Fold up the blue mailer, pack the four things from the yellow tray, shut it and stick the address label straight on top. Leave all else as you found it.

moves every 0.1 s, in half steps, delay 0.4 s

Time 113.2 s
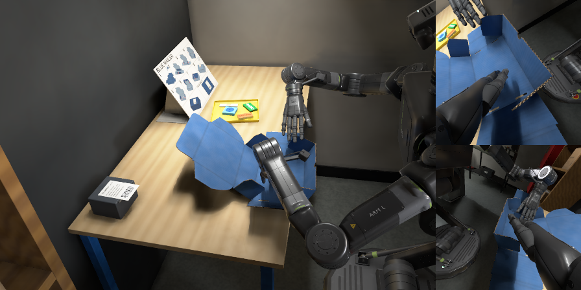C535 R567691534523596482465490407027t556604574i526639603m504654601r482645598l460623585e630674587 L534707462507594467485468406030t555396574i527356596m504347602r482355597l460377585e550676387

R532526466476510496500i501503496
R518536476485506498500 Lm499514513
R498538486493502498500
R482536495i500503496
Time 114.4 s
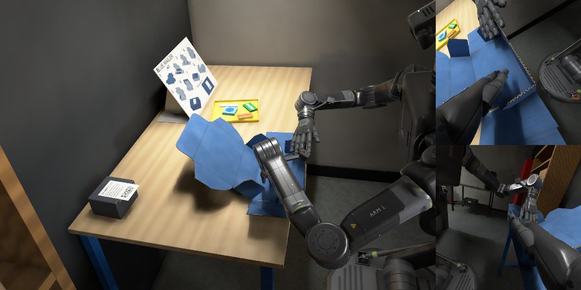C535 R573706519522581445451461422028t556604574i526640601m504654601r482645598l460624584e645687582 L534707462507594467486468406030t555396574i527356596m504347602r482355597l460377585e550676387

R455428508i500499500l499501498e447482504 Lm500514514
R419450516l500503496e417492485
R398472519i500503496e401494473 Lm500513513
R394484522
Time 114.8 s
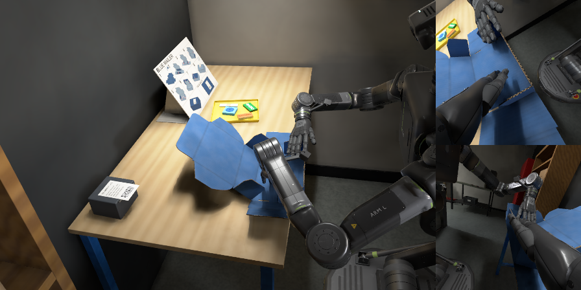C535 R570706519521582446451461422028t556604574i527641600m504654601r482645598l460621588e642687582 L534707462507594467486468406030t555396574i527356596m504346601r482355597l460377585e550676387

R404504528 Lm499513512
R424524533 Lm499512512
R458540522i500499500 Lm498512512
R493546506i501503496 Lm498514513
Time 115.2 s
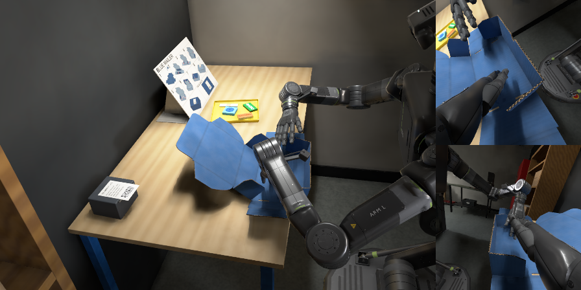C535 R556695522524580445450462422027t556604574i526639603m504654601r482645598l460620589e627685580 L534707462507594467486468406030t555396574i527356596m505346602r482355597l460377585e550676387

R525532491 Lm498513513
R544520486l499502497 Lm498514513
R549512483i500503496l499503496
R551514482l499503495 Lm498514513
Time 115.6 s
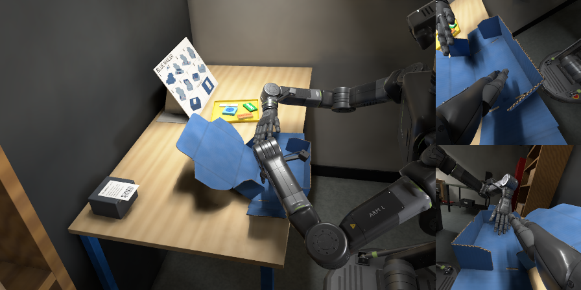C535 R540699527524580445450462422028t556604574i526640601m504654601r482645598l461620589e613683574 L533708462507594467486468406030t555396574i527356596m506346601r482355597l460377585e550676387

R549518481i500499500l499503495
R547522481i500503496l499503495e545510513 Lm499514513
R545528482l499502495e542508511
R538532486499500498500l500502495
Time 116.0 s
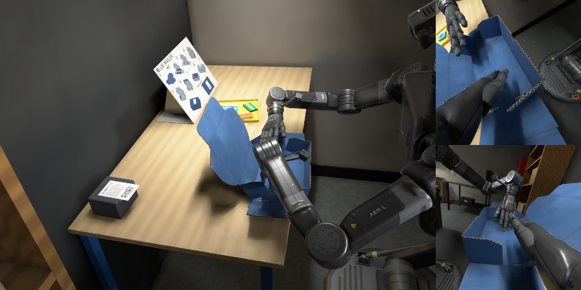C535 R546703526522581446451461422028t556604574i527641600m504654601r482645598l461621588e620686575 L534707462507594467486468406030t555396574i527356596m504346602r482355597l460377585e550676387

R519530493503500510500
R500528500507498519500i500499500l500500497
R490526501509498525500i501503496l499503495
R485522498508500523500l500501499
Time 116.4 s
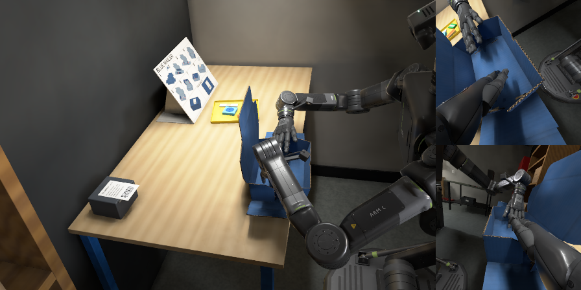C535 R556707522522581446451462422028t556604574i526640601m504654601r482645598l460622586e629688578 L534707462507594467486468406030t555396574i527356596m504347602r482355597l460377585e550676387

R484522494507500517500l500500501
R485524492505498509500i500503496
R492522492i500499500l500499502
Ri500503496l500499502
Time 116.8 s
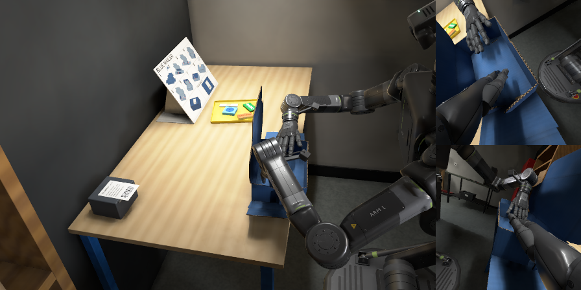C535 R556711522511586450456459420027t556604574i526639602m504654601r482645598l460624581e633690578 L534707462507594467486468406030t555396574i527356596m504346602r482355597l460377585e550676387

R499522496
Lm500514514
Rl500499501
Rt501499500i500499500l500501500 L500504492m501515514
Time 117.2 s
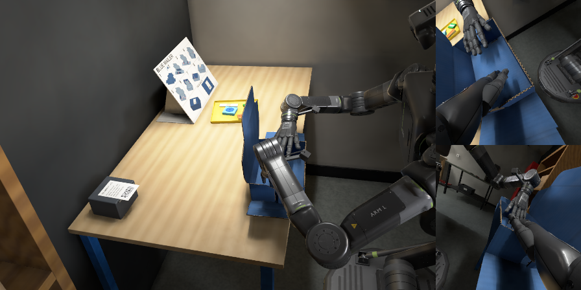C535 R553711522502588453461457419028t555604574i527641601m504654601r482645598l460624582e632690577 L534707462507594467486468406030t555396574i527356596m503347602r482355597l460377585e550676387

Ri500503496l500501500 L500480492m501515514
Rl500499501 L501450489490500501500
Rt502499501l501498502 L502422485500500508500m501511509
Rt503499501 L505412474512500515500m500493494
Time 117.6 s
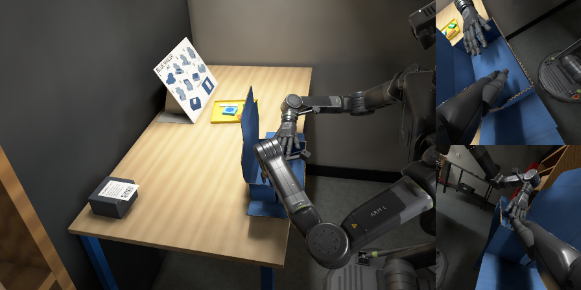C535 R552711522501588453461457418028t555604574i526641600m504654601r482645598l460623584e632690577 L534707462507594467486468406030t555396574i527356596m503346602r482355597l460377585e550676387

L504420453523498515500m500487488
Rt500500501i500499500 L499444434529498509500m500487488
Rt499500501i501502497 L489474412533500501500
Rt498500501i501503496 L483500397534500497500
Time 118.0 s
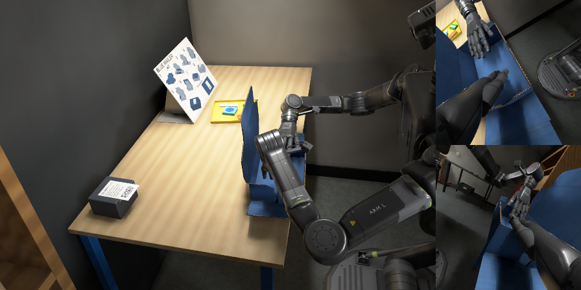C535 R552711522501588453461457418028t555604574i526641600m504654601r482645598l460623585e633691577 L534698460505593465487466407022t555396574i527356596m504361616r482355597l460377585e548672387

Rl499500500 L480516389534500495500
R499520498t498500501 L480524389532500496500
L480528394530500496500
Ri500503496 L478532394529500494500
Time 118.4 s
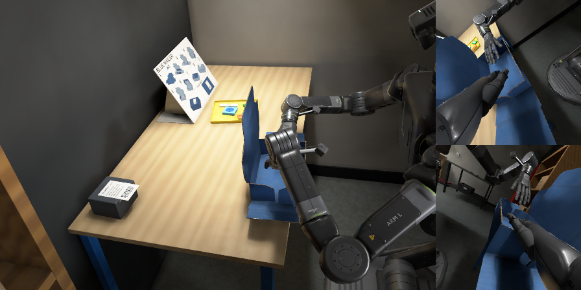C535 R552711521501588453461457418028t558603574i526639602m504654601r482645598l461623585e633691577 L535686450498598482490481402029t555396574i527356596m504348603r482355597l460377585e555669369

L476534397528500495500
L477536400526500497500
L476544405524500498500e541484474
Rt501500500l501500500 L479558415522500496500
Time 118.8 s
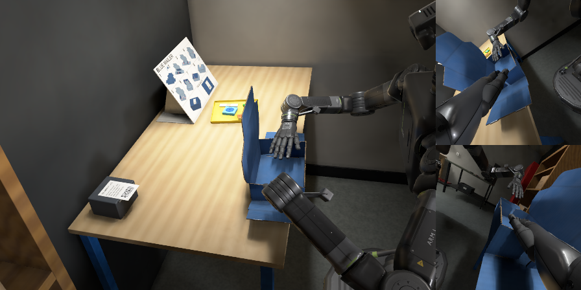C535 R552711521501588453461457418028t555604575i527640601m504654601r482645598l460623585e633691577 L531690426501600509489509401030t555396574i527356596m504347602r482355597l460377585e576667346

L483578438514500498500
L491596465506500498500
Rt501499500 L497598497498502499500
L503582528492502500500
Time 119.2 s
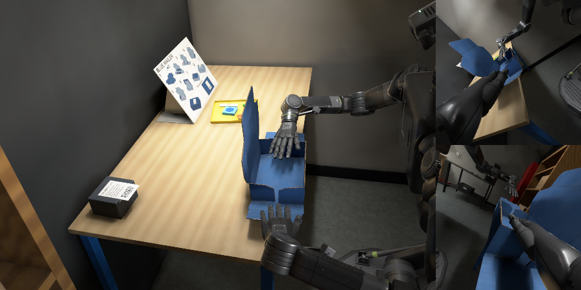C535 R552711521501588453461457418028t555604575i526640601m504654601r482645598l460623585e632691577 L527698404503595530490530405030t555396574i527356596m504347602r482355597l460377585e588662337

Rt500499501 L511542570
Rt500500501 L518506588502500499500e498516509
Rt502499501l499501499 L512480569518500497500
Rt501499501 L506464546530500496500
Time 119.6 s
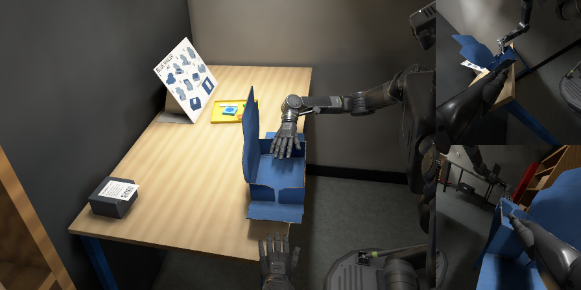C535 R552711521501588453461457418028t556604574i526640601m504654601r482645598l461623585e632691577 L525715396504593536490537407030t555396574i527356596m504347602r482355597l460377585e590671339

L505448540530500496500
Rt499500501 L507438550524500498500
L508434562516500498500
L511442570512500499500
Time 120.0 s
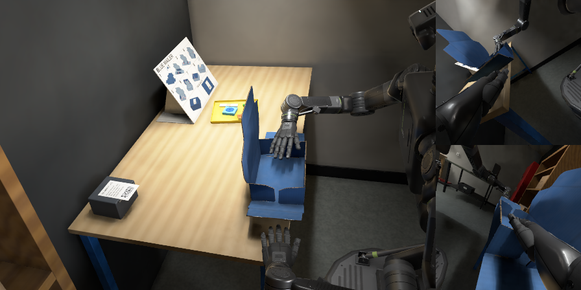C535 R552711521501588453461457418028t557604574i526641601m504654601r482645598l460623585e632691577 L528719410505592539490539408030t555396574i527356596m504347602r482355597l460377585e589675342

Rt501500500 L513450577510500499500m500501500e488506509
Rt502499500l501499501 L514462581508500498500
Rt500500499i500499500 L509474578508502498500m500499498
Rt499500500i500503496 L506484577508504500500
